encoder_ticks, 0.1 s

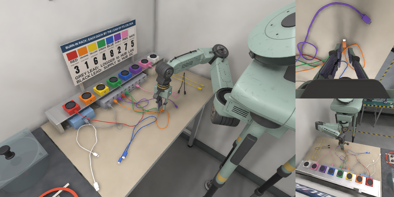R joints 60 109 -72 133 116 -90 159, 545 64 896, 0 0 -100, -99 -11 0, 19. Torso joints 582. Base. Camera 150 638 1582, 49 -56 -67, -76 -66 -1
2733,3284,1231,3557,3364,1024,3857,19,582,0,0,2048

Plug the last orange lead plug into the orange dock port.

2754,3270,1219,3563,3347,1024,3838,19,582,0,0,2048
